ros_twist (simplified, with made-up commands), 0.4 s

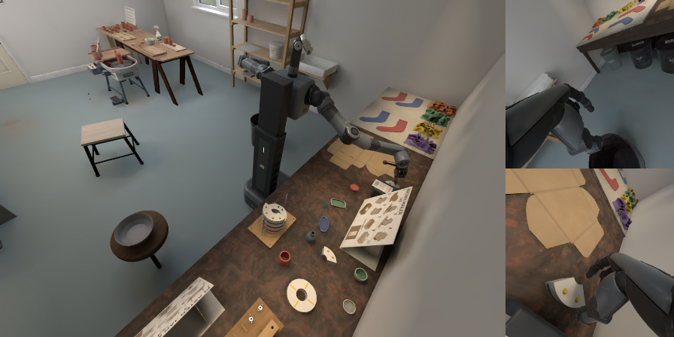R 248 -842 813, -18 -35 -92, 98 -1 -18, 41, tips 17 7 124, 27 85 125, 6 44 74, -13 40 66. L 518 539 907, 3 -4 -100, -90 44 -5, 31, tips 16 -14 123, 26 -78 125, 6 -44 75, -13 -40 66. Base. Camera -1132 -752 1859, 52 46 -72, 69 -72 4

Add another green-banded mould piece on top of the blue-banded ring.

right_twist: {linear: {x: -0.005, y: 0.000, z: -0.009}, angular: {x: 0.00, y: 0.00, z: 0.00}}
right_gripper: {position: 0.040}
right_thumb: {thumb_x: 0.000, thumb_y: 0.000, thumb_z: 0.000}
right_index: {index_x: 0.000, index_y: 0.000, index_z: 0.000}
right_middle: {middle_x: 0.000, middle_y: 0.000, middle_z: 0.000}
right_ring: {ring_x: 0.000, ring_y: 0.000, ring_z: 0.000}
left_twist: {linear: {x: 0.000, y: 0.000, z: 0.000}, angular: {x: 0.00, y: 0.00, z: 0.00}}
left_gripper: {position: 0.031}
left_thumb: {thumb_x: 0.000, thumb_y: 0.000, thumb_z: 0.000}
left_index: {index_x: 0.000, index_y: 0.000, index_z: 0.000}
left_middle: {middle_x: 0.000, middle_y: 0.000, middle_z: 0.000}
left_ring: {ring_x: 0.000, ring_y: 0.000, ring_z: 0.000}
cmd_vel: {linear: {x: 0.000, y: 0.000}, angular: {z: 0.000}}
